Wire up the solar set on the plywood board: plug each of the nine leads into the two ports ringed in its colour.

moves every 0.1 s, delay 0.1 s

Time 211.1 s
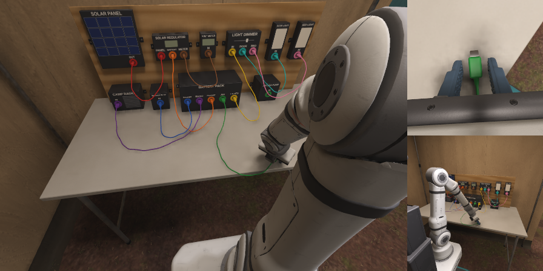C544 R572635359534587536572501430035e534515278 E492544

R500501500500500500465
hold
hold
hold
hold
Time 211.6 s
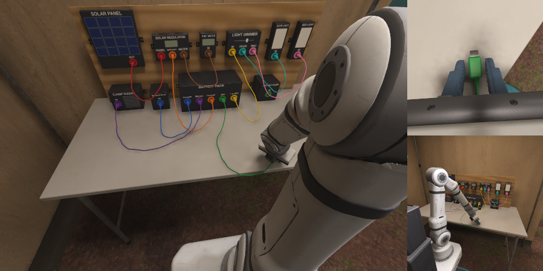C544 R572634359534587536572501430019e534515278 E492544

hold
hold
hold
R502487502499499500500
R503472504499498500500
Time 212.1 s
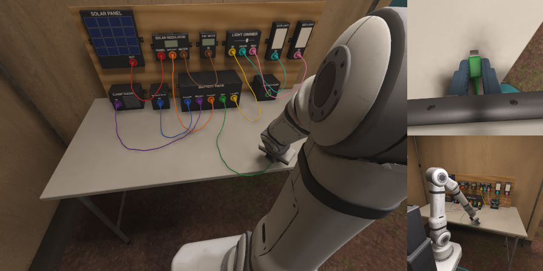C544 R572634359534587536572501430017e534515277 E492544

R506462509500494500500
R509462515500490500500
R514466522500486500500
R516470526500484500500
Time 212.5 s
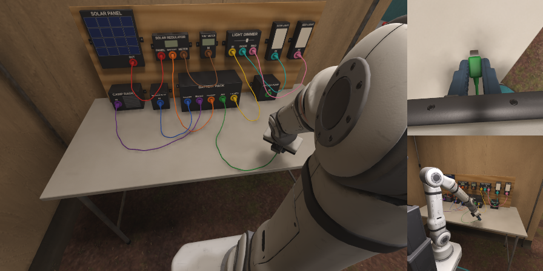C544 R575620364531587539578500438017e532515270 E492544

R518475535501482500500
R518479544500480500500
R517488557500478500500
R516497567500478500500
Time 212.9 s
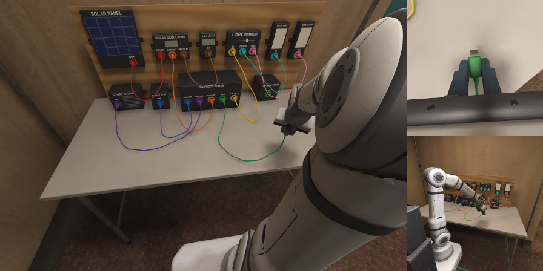C544 R582610379520587545591500460017e537515281 E492544

R513507572501480500500
R511512573501482500500
R509515572501483499500
R509518572501484499500
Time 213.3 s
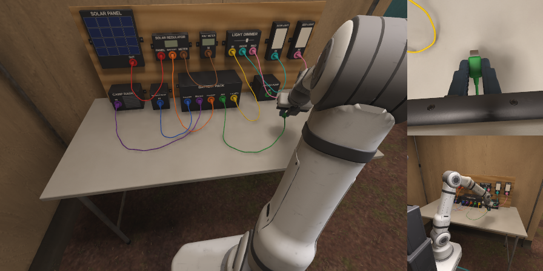C544 R588613407507587549599501486017e549523306 E492544

R508520571501485500500
R507521569501486500500
R505520561501488500500
R503516549501490500500
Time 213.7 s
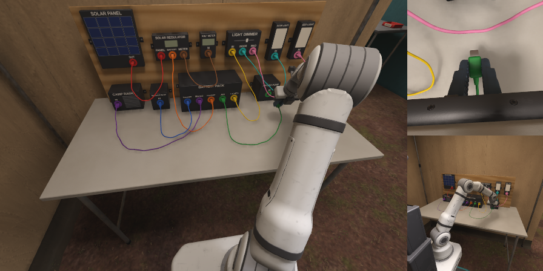C544 R591621435497587549600500506017e558539329 E492544

R502509528501494500500
R501503511
hold
hold
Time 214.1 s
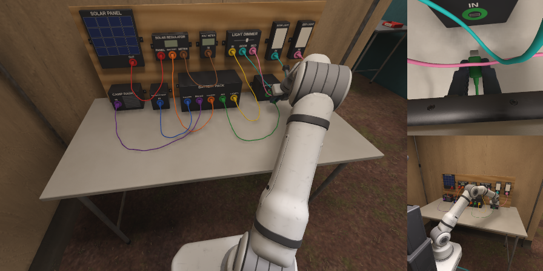C544 R592624446493586550599500513017e561545335 E492544

hold
R500501510
R500501521
R499502526499500499500
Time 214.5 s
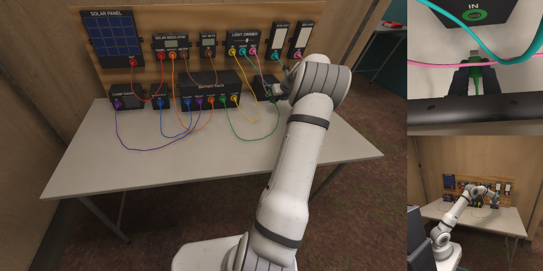C544 R592624449493587550599500513017e561548338 E492544

R499500524
R498500520500500500500
R499501517
R498500514
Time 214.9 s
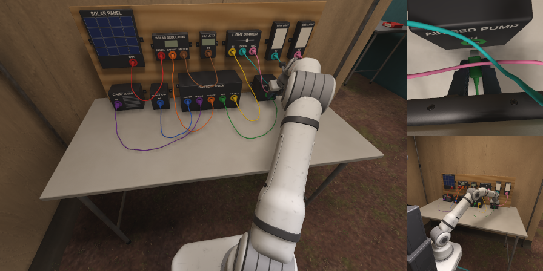C544 R591625457493587549599500513017e562556344 E492544

R498499512
R498500514
R498500516
R498501514
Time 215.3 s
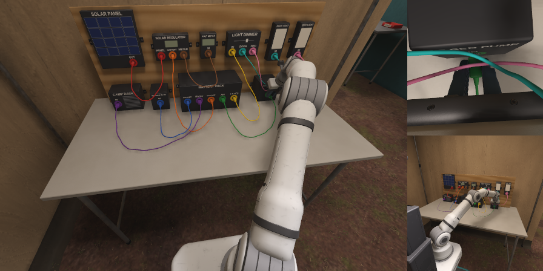C544 R591624461493588547599501514017e562560348 E492544

hold
hold
R499501505
R500501499
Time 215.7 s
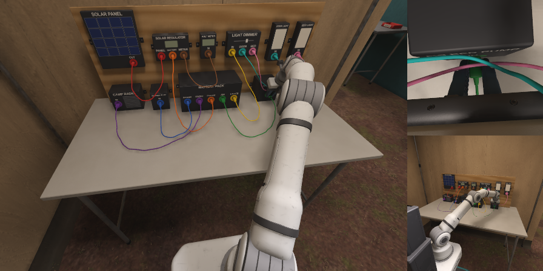C544 R591624461493588547599501513017e562560348 E492544

R500501497
hold
hold
R500501498499500500515
hold
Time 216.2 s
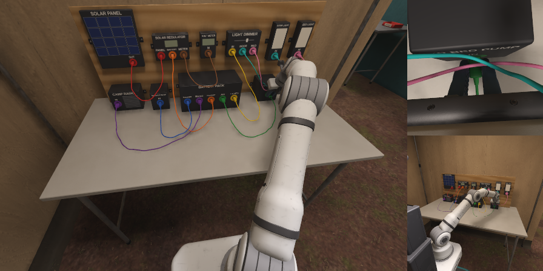C544 R591624460493586550599500513017e562558346 E492544

hold
hold
R500498497
R501490489
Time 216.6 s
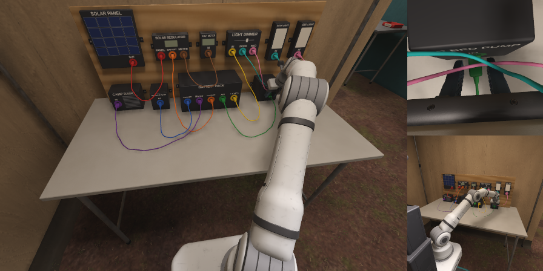C544 R591625460493587549599500513032e562557345 E492544

R504482477500500500538
R508479463499500500500
R511483451
R514489441497500500500
